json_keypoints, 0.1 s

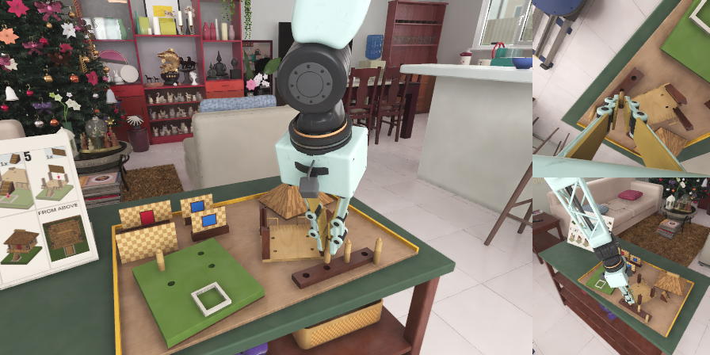R 182 -656 92, -17 -28 -95, 85 -53 0, 11. Base. Camera 302 -157 435, 0 -92 -39, -100 0 -1
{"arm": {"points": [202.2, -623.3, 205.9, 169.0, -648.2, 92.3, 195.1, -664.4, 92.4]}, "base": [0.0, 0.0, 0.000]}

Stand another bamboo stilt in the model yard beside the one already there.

{"arm": {"points": [221.7, -619.4, 218.9, 193.7, -647.9, 105.3, 211.0, -658.0, 105.3]}, "base": [-0.1, 0.0, 0.000]}
